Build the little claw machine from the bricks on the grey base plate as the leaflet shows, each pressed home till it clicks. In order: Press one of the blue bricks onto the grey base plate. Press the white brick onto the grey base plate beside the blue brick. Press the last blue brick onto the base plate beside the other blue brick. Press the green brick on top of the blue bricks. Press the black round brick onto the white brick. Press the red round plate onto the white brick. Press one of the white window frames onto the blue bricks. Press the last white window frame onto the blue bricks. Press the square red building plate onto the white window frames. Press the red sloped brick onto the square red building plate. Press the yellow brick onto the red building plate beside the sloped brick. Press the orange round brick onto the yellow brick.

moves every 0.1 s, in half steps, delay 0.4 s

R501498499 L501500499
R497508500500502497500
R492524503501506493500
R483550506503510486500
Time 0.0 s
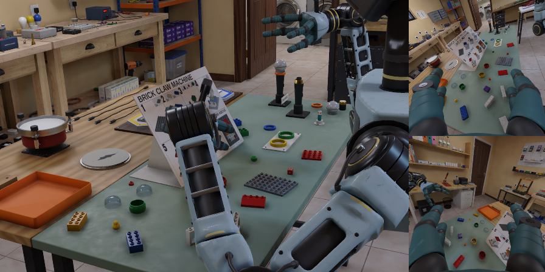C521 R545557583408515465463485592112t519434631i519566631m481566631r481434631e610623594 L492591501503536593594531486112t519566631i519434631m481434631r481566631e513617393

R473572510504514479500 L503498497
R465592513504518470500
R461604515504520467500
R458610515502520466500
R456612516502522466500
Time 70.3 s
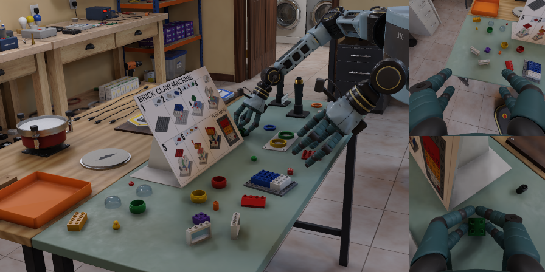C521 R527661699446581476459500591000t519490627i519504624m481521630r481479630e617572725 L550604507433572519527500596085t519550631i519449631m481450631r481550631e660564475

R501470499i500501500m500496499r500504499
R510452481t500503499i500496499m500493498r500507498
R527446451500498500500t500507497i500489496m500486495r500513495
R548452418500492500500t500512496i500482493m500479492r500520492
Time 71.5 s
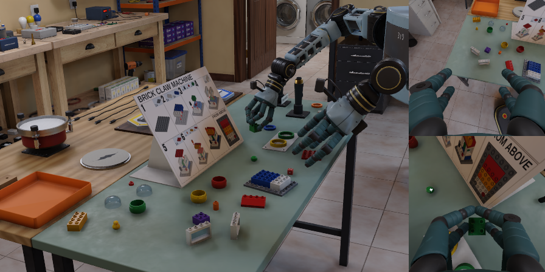C521 R538650678449581471450499587000t519490628i519505626m481521632r481479631e626571727 L550604507433572519527500596085t519550631i519449631m481450631r481550631e660564475

R517492361500482500500m500491497r500509497e396510458
R503492361499482501500m500491497e389510449
R492492362499482501500m500490497r500510497e383512432
R479492363499482501500r500511497
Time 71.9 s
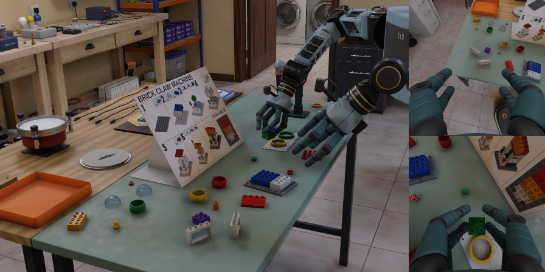C521 R547649656453581466441499581019t519482631i519517631m481522632r481478632e620572725 L550604507433572519527500596085t519550631i519449631m481450631r481550631e660564475

R472492365500482500500m500489497r500511496
R466494368499482499500m500488497r500512496
R463496373497478500500m500488496r500513496
R467502388499480501500m500487496r500513496
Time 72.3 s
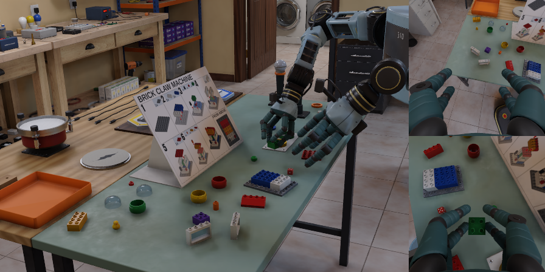C521 R548648632456581461433499574020t519482631i519518631m481522632r481478632e601574717 L550605507433572519527500596085t519550631i519449631m481450631r481550631e660564475

R471504406499486501500m500486496r500514496e446504418
R479512427499492501500m500486495r500514495
R485518447m500485495r500515495
R491522466500496500500m500484495
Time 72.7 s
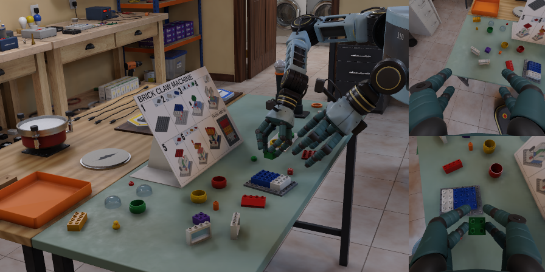C521 R542648610461582457425500566020t519482631i519518631m481522632r481479632e584575702 L550605507433572518527500596085t519550631i519449631m481450631r481550631e661564475

R494518483r500516495
Rm500483495
R501504501499500501500m500483494r500517494
R502502504m500482494r500518494
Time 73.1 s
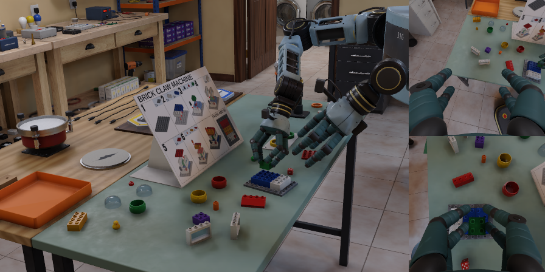C521 R538649595464581454421500561020t519482631i519518631m481521632r481479632e576577689 L550605506433572519527500596085t519550631i519449631m481450631r481550631e661564475

R502502504
Rm500481493r500519493
hold
R501500501m500480493r500520493
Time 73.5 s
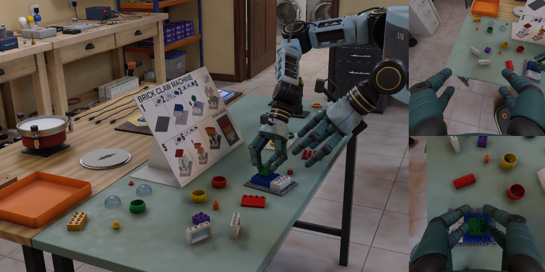C521 R537652593465581454420500560020t519482631i519518631m481521632r481479632e575578687 L550605507433572519527500596085t519550631i519449631m481450631r481550631e661564475

hold
Rm500479492r500521492
hold
Rm500478492r500522492
hold
Rm500477491r500523491
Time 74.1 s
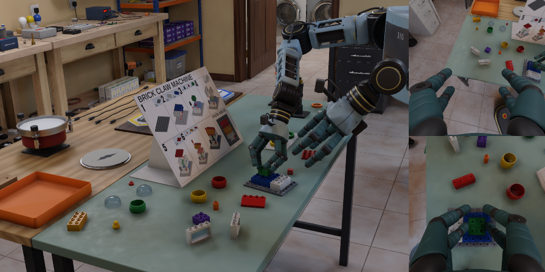C521 R537652593464581454420500561020t519482631i519518631m481521632r481479632e575579687 L550605507433572519527500596085t519550631i519449631m481450631r481550631e661564475

hold
Rm500476491r500524491
R502500504m500475490r500524490
Rr500525490
hold
Rm500474490r500526490
Rm500474489r500526489
Rm500473489r500527489
hold
R504498501m500472488r500528488
R506498503500498500500
R506500503
R504502504m500471487r500529487
R503502503
Rm500470487r500530487
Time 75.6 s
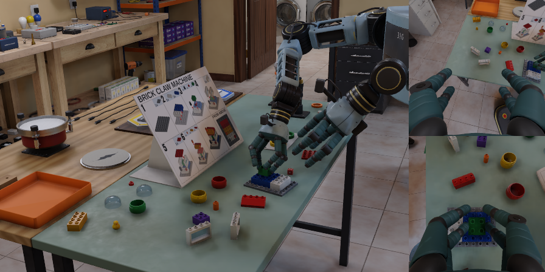C521 R537652593464581454420500561020t519482631i519518631m481521632r481479632e575579687 L550605506433572519527500596085t519550631i519449631m481450631r481550631e661564475

R501500501m500470486r500530486
Rr500531486
Rm500469486
Rm500469485r500532485
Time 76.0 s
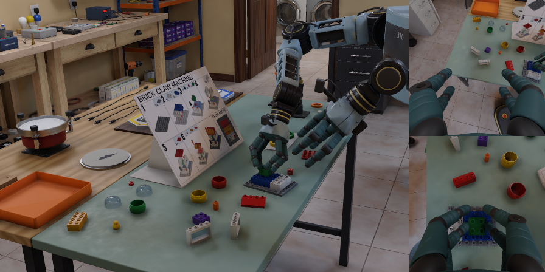C521 R537653593465581453420500560020t519482631i519518631m481521632r481479632e575579687 L550605507433572519527500596085t519550631i519449631m481450631r481550631e661564475

Rm500468485
hold
Rr500533485
Rm500467484r500533484
R501502501
R501508501r500534484
R503514503m500466483r500534483
R503516503
R503516503m500465483r500535483
R501518501m500465482r500535482
R501518501m500464482
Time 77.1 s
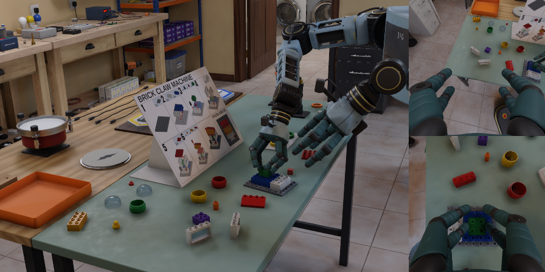C521 R537654593465581453420500560020t519482631i519518631m481521632r481479632e575579687 L550605507433572519527500596085t519550631i519449631m481450631r481550631e661564475

R501518501r500536482
R500520503m500464481r500536481
R500522503m500463481
R500524503m500463480
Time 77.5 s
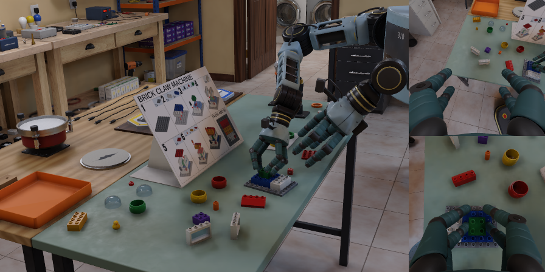C521 R537655593465581453420499560020t519482631i519518631m481521632r481480632e575580687 L550604507433572519527500596085t519550631i519449631m481450631r481550631e661564475

Rr500537481
Rm500462480
R502524504m500462480r500537481
Rr500537480
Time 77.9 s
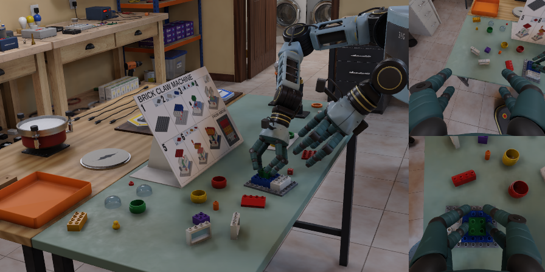C521 R537655593464581453420499560020t519482631i519518631m481521632r481480631e575580687 L550604507433572519527500596085t519550631i519449631m481450631r481550631e660564475

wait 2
R500500503t500488500i500512500m500472485r500527486
Rt500483500i500517500m500478488r500521489
Rm500480489r500518490
Rm500482491r500516491
Rm500485492r500514492
Rm500487494r500512494
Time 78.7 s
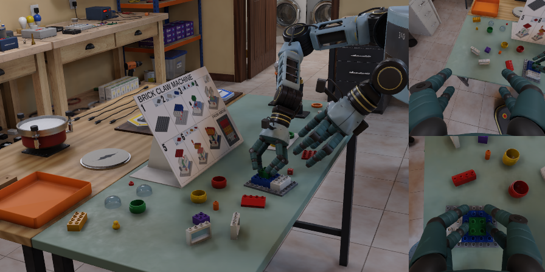C521 R537655593465581454420499560031t519476631i519523632m481521631r481480631e575580687 L550605506433572519527500596085t519550631i519449631m481450631r481550631e660564475

Rm500490496r500510496
Rm500492497r500508497
Rm500495498r500506498
Rm500497499r500504499
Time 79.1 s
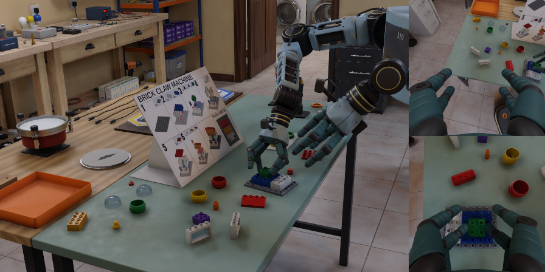C521 R537656593465581453420500560053t519465631i519534631m481521628r481478628e575580687 L550605507433572519527500596085t519550631i519449631m481450631r481550631e661564475

Rm500499500r500502500
Rm500501501r500499501
Rm500504502r500497502
Rm500505502r500495502
Rm500508502r500493502
Rm500509501r500492501
R503494503r500493501
R503484503m500505500r500495500
R503476503
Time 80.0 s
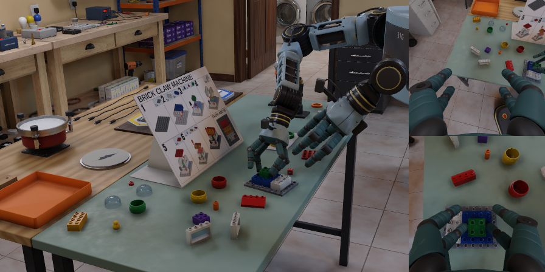C521 R537655593465581453420500560053t519465631i519535631m481525630r481475630e576580687 L550605507433572519527500596085t519550631i519449631m481450631r481550631e661564475

R501472501
R501476501
R501484501
hold
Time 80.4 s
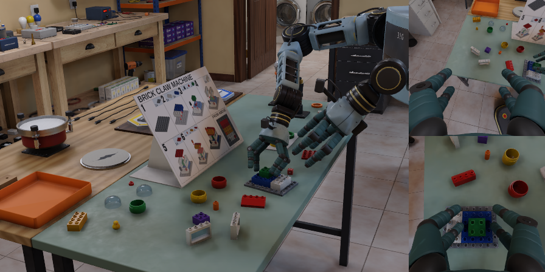C521 R537655593465581453420500560053t519465631i519535631m481533631r481467631e576580687 L550605507433572519527500596085t519550631i519449631m481450631r481550631e661564475

hold
hold
hold
Rt500495501i500505501m500505501r500495501
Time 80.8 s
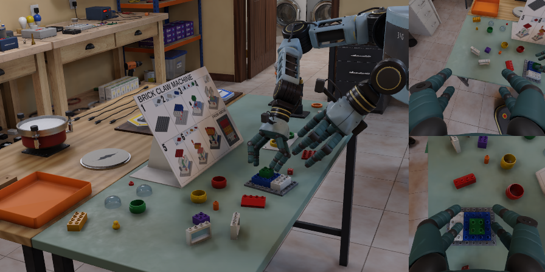C521 R537651593465581453420500560053t519465631i519535631m481534631r481466631e576578688 L550605506433572519527500596085t519550631i519449631m481450631r481550631e661564475

Rt500485502i500515502m500515502r500485502
Rt500478501i500525501m500525501r500475501
Rt500477499i500526499m500526499r500474499
Rt500482498i500519498m500519498r500481498
Rt500490498
hold
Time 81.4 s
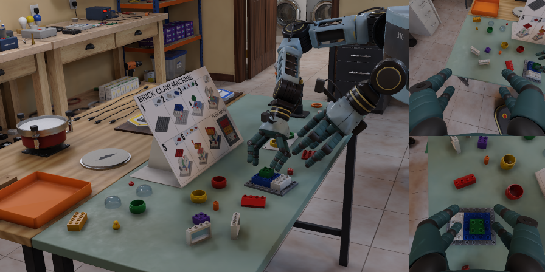C521 R537651593465581453420500560064t519459632i519539632m481539632r481461632e576578688 L550605507433572519527500596085t519550631i519449631m481450631r481550631e661564475

hold
R503496511499502501500t500506500i500495500m500494500r500506500
R503494523499504501500t500512500i500488500m500488500r500512500
R505492532499506501500t500512500m500488500
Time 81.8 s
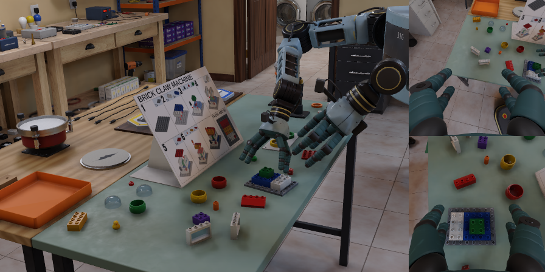C521 R537651593465581453420500560112t519435631i519565632m481564631r481436631e576578688 L550605507433572519527500596085t519550631i519449631m481450631r481550631e661564475

R505492538496508502500t500511500i500490500m500489500r500511500
R505490549496510502500t500512499i500490499m500489499r500511499
R507488556494512503500t500512494i500490499m500489496r500511497
R508486566496514504500t500513488i500490495m500489491r500511491
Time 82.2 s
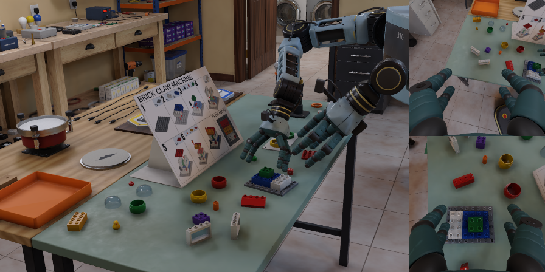C521 R537650595464581453421500561100t519443631i519558632m481558632r481442632e576578689 L550605506433572519527500596085t519550631i519449631m481450631r481550631e661564475

R507486571496514504500t500516483i500488487m500483483r500516484
R507486573496514504500t500513486i500484483m500485484r500515484e545490557
R507486573496514504500t500510490i500486485m500488487r500512487e549488558
R507484573496516504500t500508495i500490489m500492492r500508491e552488556
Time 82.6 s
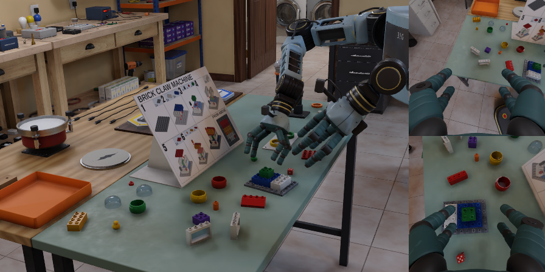C521 R538648603460579454424500566073t519458628i519547631m481544630r481455630e580578696 L550605506433572519527500596085t519550631i519449631m481450631r481550631e661564475

R507484573496516504500t500504497i500492492m500492495r500508494
R507484573496516504500i500492496m500498498r500504498
R507486573496514504500t500502499i500498498m500498499r500503499
R507486573496514507500i500497499m500498499r500503499
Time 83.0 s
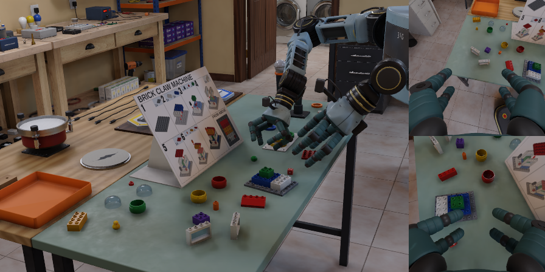C521 R539646616454577455430500572040t519474611i519530615m481527613r481472613e588577706 L550605507433572519527500596085t519550631i519449631m481450631r481550631e661564475

R509486572496514507500t500502499i500497498m500496498r500504498
R509484572497516506500t500501500i500499499m500499499r500501499
R507484573496516504500t500503499i500495498m500495498r500504498
R509484572496516504500t500500501i500500501m500500501r500500501
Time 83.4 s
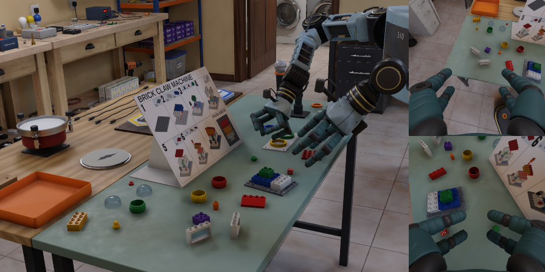C521 R540643628448574458437500578029t519478609i519523610m481523610r481477610e598575715 L550605507433572519527500596085t519550631i519449631m481450631r481550631e661564475

R507484573497516506500i500500501m500500501
R507484573497514506500
R507486573497514506500
R509486572496514507500
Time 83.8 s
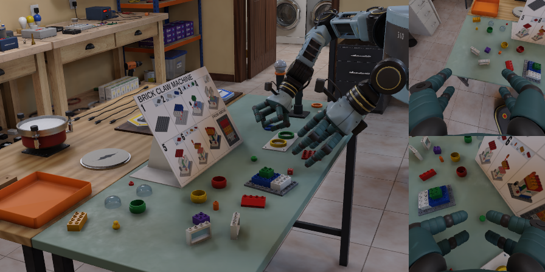C521 R541641640442572461444500583024t519480608i519520608m481520608r481481608e609574722 L550605507433572519527500596085t519550631i519449631m481450631r481550631e661564475

R509486572496516507500
R507486568497516506500
R507486565497514506500
R505488555499512504500
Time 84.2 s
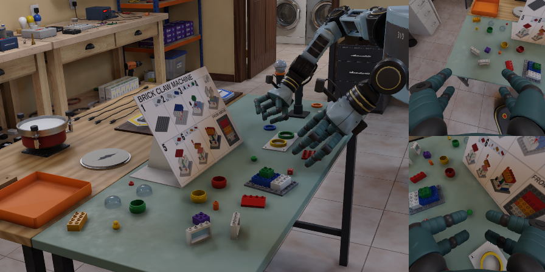C521 R542638653437569465451500587025t519479609i519520609m481520609r481480609e621572726 L550605507433572519527500596085t519550631i519449631m481450631r481550631e660564475

R505490544499510504500
R505494527
R503496514
hold
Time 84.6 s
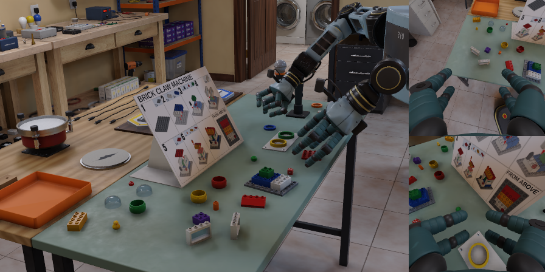C521 R543636664431566469459500591025t519479609i519520609m481520609r481480609e632569727 L550604507433572519527500596085t519550631i519449631m481450631r481550631e660564475

hold
hold
hold
hold
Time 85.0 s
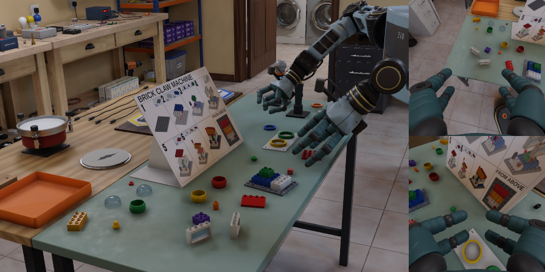C521 R543635669429565471462500593025t519479609i519520609m481520609r481480609e637568728 L550604507433572519527500596085t519550631i519449631m481450631r481550631e660564475

R501498499
hold
hold
R501500499
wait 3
R503496508500502500500
R503496520499504501500e521502498
R499498535500506500500
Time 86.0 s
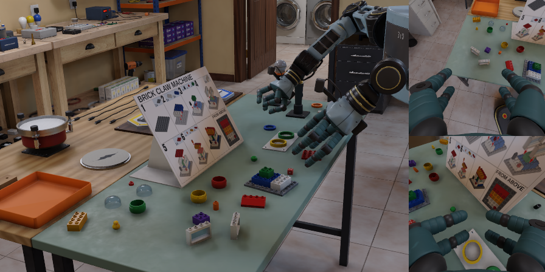C521 R543635669429565471462500593025t519479609i519520609m481520609r481480609e637568728 L550605507433572519527500596085t519550631i519449631m481450631r481550631e660564475

R493504551501508496500
R483508570503512491500
R475514587505516489500
R467516601505518486500
R460518608505520483500
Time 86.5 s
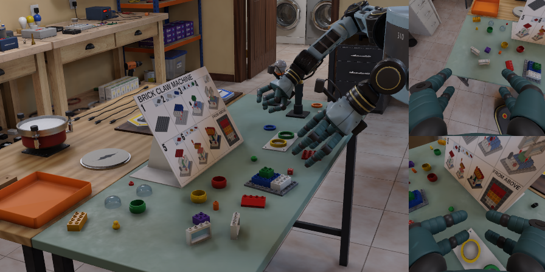C521 R543634671429564472464500593025t519479609i519520609m481520609r481480609e639568728 L550605507433572519527500596085t519550631i519449631m481450631r481550631e660565475

R449520611504522482500
R439520607505524480500
R426520598505524480500
R414520587505524480500
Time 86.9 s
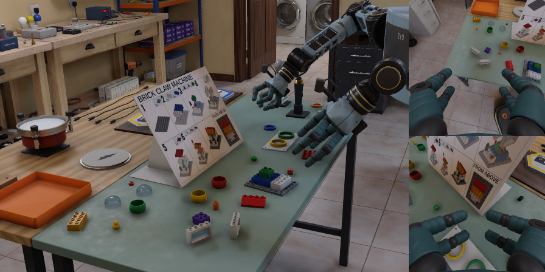C521 R539637685431569479471500596025t519479609i519520609m481520609r481480609e640567728 L550604507433572519527500596085t519550631i519449631m481450631r481550631e660565475

R400520567504524482500e395520482
R391520547504524482500
R386520532502524480500
R390520522502526480500
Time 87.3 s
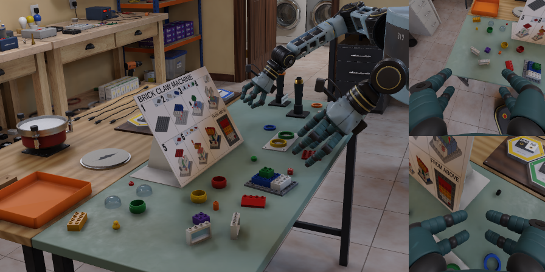C521 R530641703438577489484501599025t519479609i519520609m481520609r481480609e632569727 L550604507433572519527500596085t519550631i519449631m481450631r481550631e660565475

R404522513502522483500
R422522509503516489500
R446528504503510494500
R463528504501506496500
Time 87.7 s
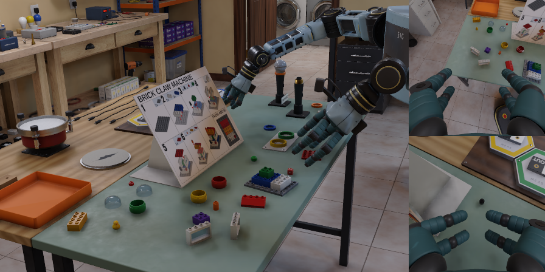C521 R512645713446584498497501600025t519479609i519520609m481520609r481480609e613572723 L550604507433572519527500596085t519550631i519449631m481450631r481550631e660564475

R482524502501504499500
R492516500
hold
R501502501
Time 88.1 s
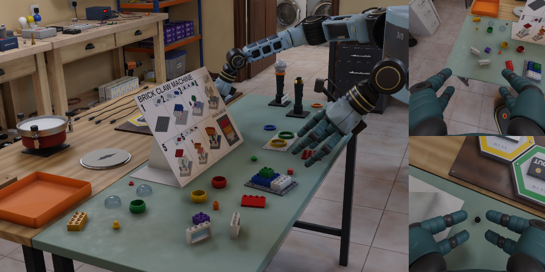C521 R498649716454589503507501600025t519479609i519520609m481520609r481480609e596577714 L550605507433572519527500596085t519550631i519449631m481450631r481550631e661564475

hold
hold
hold
hold
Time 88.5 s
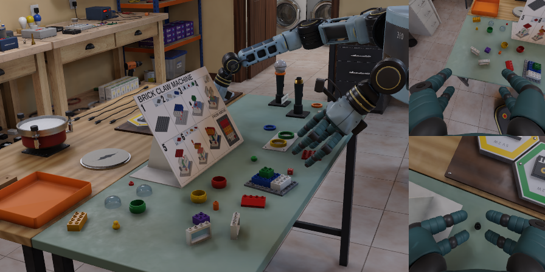C521 R495653716455589503509500600025t519479609i519520609m481520609r481480609e593579710 L550604507433572519527500596085t519550631i519449631m481450631r481550631e661564475

hold
R503514500
R503532500
R503544500
R501548499
R501544501
R503538500
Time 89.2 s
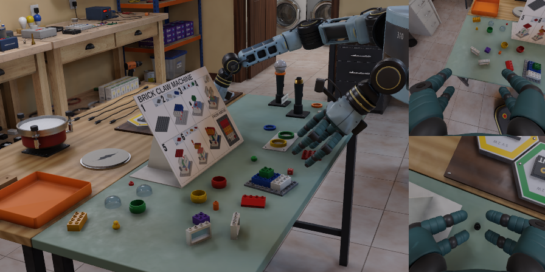C521 R495653716454589504509500600025t519479609i519520609m481520609r481480609e593579710 L550604507433572519527500596085t519550631i519449631m481450631r481550631e661564475

R503524500
hold
hold
Rt500505500i500495500m500495500r500505500
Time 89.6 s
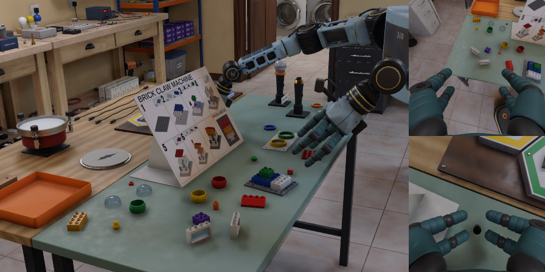C521 R495661716455589504509500600025t519479609i519520609m481520609r481480609e591583707 L550605507433572519527500596085t519550631i519449631m481450631r481550631e661564475

hold
Rt500505500i500495500m500495500r500505500
Rt500505500i500495500m500495500r500505500
Rt500505500i500495500m500495500r500505500
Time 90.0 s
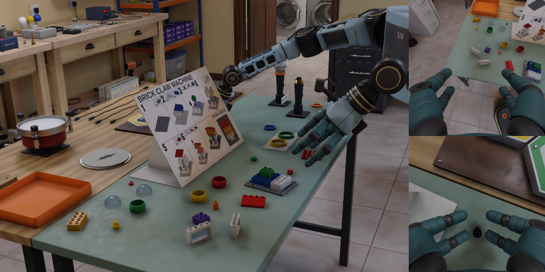C521 R495664716455589504509500600025t519479609i519520609m481520609r481480609e590585706 L550604507433572519527500596085t519550631i519449631m481450631r481550631e661564475

Rt500505500i500495500m500495500r500505500
Rt500505500i500495500m500495500r500505500
Rt500505500i500495500m500501500r500500499
Rt500505500i500495500m500501500
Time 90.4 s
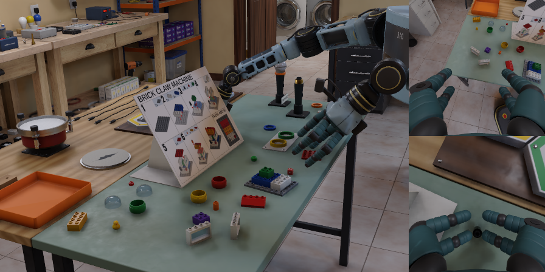C521 R495664716455589504509500600014t519485610i519515609m481515609r481485609e590585706 L550604507433572519527500596085t519550631i519449631m481450631r481550631e661564475

Rt500504500i500495500r500499500
Rt500501499i500499499m500496499r500503499
R501494501t500500498i500499498m500496498r500504499
R501488501
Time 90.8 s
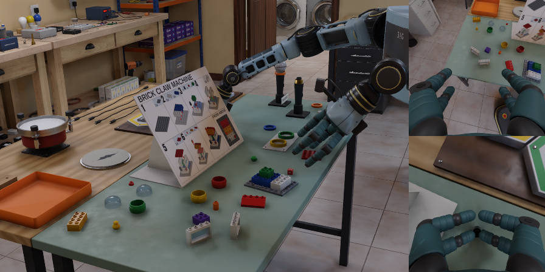C521 R495664716454589504509500600002t519492610i519509609m481511609r481489609e590584706 L550604507433572519527500596085t519550631i519449631m481450631r481550631e661564475

R501480501t500502499i500498499m500496499r500504499
R501476499i500498499r500504498
R501480499m500496498
Rt500501499
